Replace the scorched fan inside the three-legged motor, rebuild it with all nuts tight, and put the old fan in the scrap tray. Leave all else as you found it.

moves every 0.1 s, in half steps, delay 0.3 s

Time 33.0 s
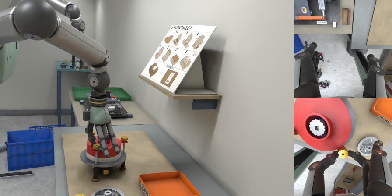C513 R466603490500600500584501446020t500480645i523585643m500518646r477585643e435498432 L410561657501600500524500403126t500576645i523426647m500426647r477426647e340459665

R499498498499504498500t500512496i500503498m500482493r500503498
R498498499499510498500t500504499i500501499m500494498r500501499
R500498500500522500500t500499500i500501500m500501500r500501500
R499498498502538501500
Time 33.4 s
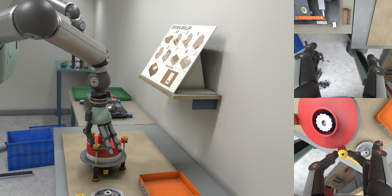C513 R466603490500600500585500447020t500480645i523585643m500518646r477585643e435498432 L410561657501600500524500403126t500576645i523426647m500426647r477426647e340459665

R499498498500570500500t500499500i500502499r500502499
R498498499500598500500m500501500e502508499
R498498499501610498500t500498500i500502499m500503500r500502499
R496500499501614498500i500502499r500502499
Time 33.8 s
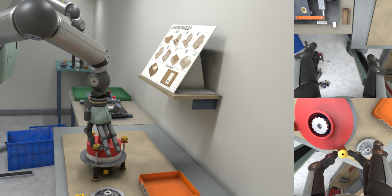C513 R466603490500600500571500430024t500478645i523584643m500519647r477584643e435500431 L410561657501600500524500403126t500576645i523426647m500426647r477426647e340459665

R496500499500616500500t500498499e502508501
R498498499502614501500i500502499r500502499
R498498499501612498500i500507495r500507495
R496500499500614500500i500508494r500508494e503508503
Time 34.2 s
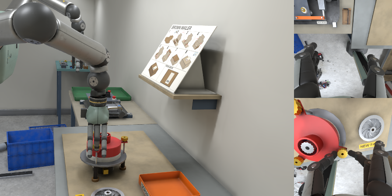C513 R466603490500600500485500401028t500476645i523586642m500522647r477586642e435502431 L410561656501600500524500403126t500576645i523426647m500426647r477426647e340459665

R498500501502614501500i500512491r500512491
R498498501502614499500t500500501
R498498499500614500500i500508494m500501500r500508494e503508503
R498498499500612500500
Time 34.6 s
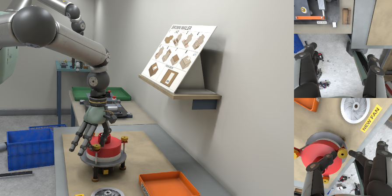C513 R466603490500600500422500437029t500475644i523592637m500522647r477592637e434504430 L410561656501600500524500403126t500576645i523426647m500426647r477426647e340459665

R498498501500616500500
R498500501500612500500i500503497r500503497e502506499
R498498499501614498500e504496507
R498498499500606500500e504488507
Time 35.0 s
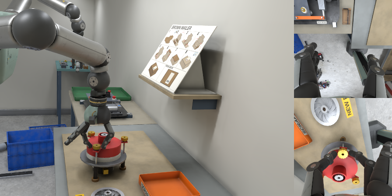C513 R466603491500600500402500519030t500475645i523600631m500523647r477600631e434506429 L410561656501600500524500403126t500576645i523426647m500426647r477426647e340459665

R498498499502564501500i500503497r500503497
R498498499502524501500
R498500499500504500500
hold
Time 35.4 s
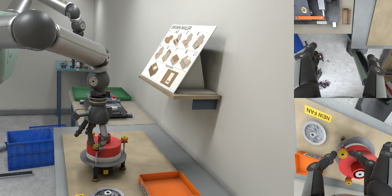C513 R466603491500600500446500584030t500475645i523600631m500523647r477600631e435505430 L410561656501600500524500403126t500576645i523426647m500426647r477426647e340459665

Rt500503500i500502498m500498500r500502498
R498498499500496500500t500506500m500495500
R496498499500490500500m500495500
R496498499500482500500t500503500m500495500
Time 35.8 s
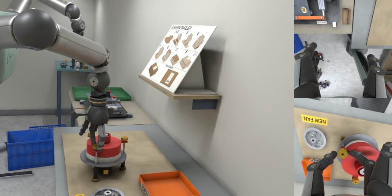C513 R466603491500600500448500585030t500476645i523600631m500523647r477600631e435505430 L410561656501600500524500403126t500576645i523426647m500426647r477426647e340459665

R498498499500470500500m500498499
R498498499500438500500t500508497i500501499m500490496r500501499e501490502
R498498499500404500500t500514494i500498501m500481492r500498501
R498498499500388500500t500518493i500495504m500476490r500495504
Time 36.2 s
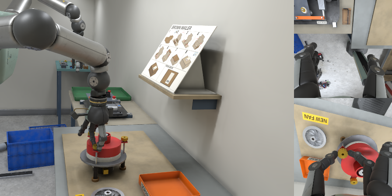C513 R466603491500600500436500577024t500478646i523600632m500519647r477600632e435505430 L410561656501600500524500403126t500576645i523426647m500426647r477426647e340459665

R498498499500384500500i500495504r500495504e501490502
R496498499500384500500i500496503r500496503
R496498499498386499500i500497502r500497502e503488505
R496496499498386499500
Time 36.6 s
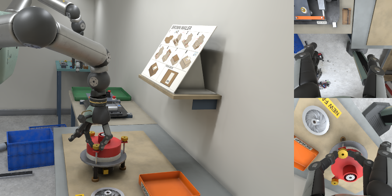C513 R466603491500600500402499520020t500480645i523594637m500518646r477594637e435503430 L410561656501600500524500403126t500576645i523426647m500426647r477426647e340459665

R496496499500386500500e501488504
R498498499500384500500
R499498498500384500500i500501499r500501499e502486507
R499496498500384500500
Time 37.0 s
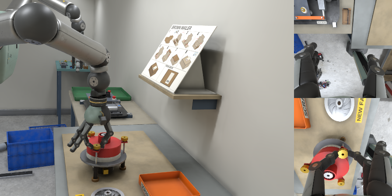C513 R466603491500600500428500430020t500480645i523588641m500518646r477588641e435501431 L410561657501600500524500403126t500576645i523426647m500426647r477426647e340459665

R498498499500384500500e501502502
R498498499498384499500
R499496498500386500500
R499498498500384500500
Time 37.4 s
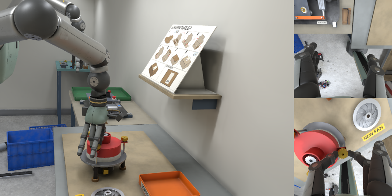C513 R466603491500600500497500400020t500480645i523585643m500518646r477585643e435499432 L410561657501600500524500403126t500576645i523426647m500426647r477426647e340459665

R499498498500394500500
R499498498500432500500
R499498498500476500500
hold
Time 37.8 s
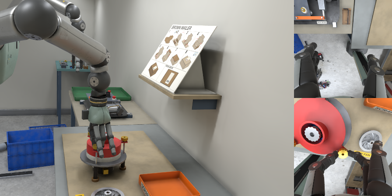C513 R466603491500600500573500432020t500480645i523584643m500518646r477584643e435498432 L410561657501600500524500403126t500576645i523426647m500426647r477426647e340459665

hold
R498498499500504500500t500512495i500504498m500482493r500504498
R498498499500510500500t500504499i500501499m500494498r500501499
R498498499501520498500t500499500i500499500m500501500r500499500
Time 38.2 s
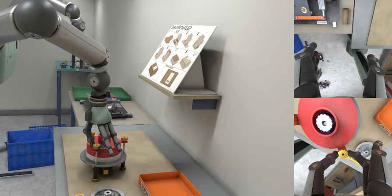C513 R466603491500600500585500448020t500480645i523584643m500518646r477584643e435498432 L410561657501600500524500403126t500576645i523426647m500426647r477426647e340459665

R498498499501536498500i500499501r500499501
R499498498500570500500t500499500e502502501
R499498498500600500500m500501500
R498498499502610501500t500497500i500503499m500503500r500503499
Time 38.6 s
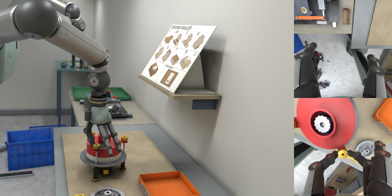C513 R466603491500600500579500439023t500479645i523584643m500519646r477584643e435499432 L410561656501600500524500403126t500576645i523426647m500426647r477426647e340459665

R498500499502614501500
R496500499500614500500i500506496r500506496e502510499
R496498499500614500500i500506496r500506496
R496498501501616498500i500511492r500511492e501506498
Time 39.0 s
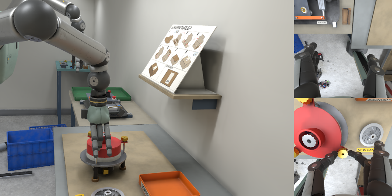C513 R466603490500600500507500400028t500476645i523587642m500522646r477587642e435501431 L410561657501600500524500403126t500576645i523426647m500426647r477426647e340459665

R496500499501612498500i500508494r500508494
R498498499500612500500
R498498499502614501500i500505496r500505496e503504505
R498498501502616501500i500506495r500506495
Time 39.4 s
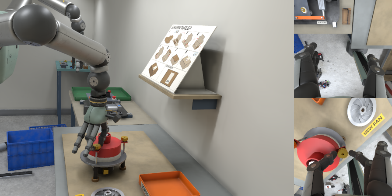C513 R466603491500600500437500422030t500475645i523594636m500523646r477594636e434503430 L410561656501600500524500403126t500576645i523426647m500426647r477426647e340459665

R498498501500612500500
R498500499500612500500i500503497r500503497
R498498499501614498500
R498498499501614498500e502504501
